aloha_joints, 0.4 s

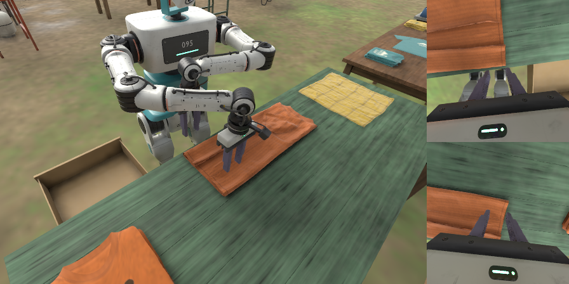R joints 91 14 -89 66 91 -92 -135, 556 -76 944, 0 -1 -100, 12 -99 1, 47. L joints 90 -4 -87 95 91 -92 106, 328 -104 943, 0 -1 -100, 12 -99 1, 47. Torso joints 360. Base. Camera 903 -439 1544, -55 44 -71, 58 81 4
[1.575, -0.076, -1.520, 1.658, 1.580, -1.609, 1.854, 0.36, 1.597, 0.246, -1.551, 1.149, 1.581, -1.611, -2.359, 0.37, 0.360, 0.000, 0.000, 0.000]

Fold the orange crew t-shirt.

[1.565, -0.075, -1.530, 1.658, 1.569, -1.601, 1.853, 0.36, 1.586, 0.250, -1.553, 1.150, 1.574, -1.602, -2.361, 0.37, 0.360, 0.000, 0.000, 0.000]
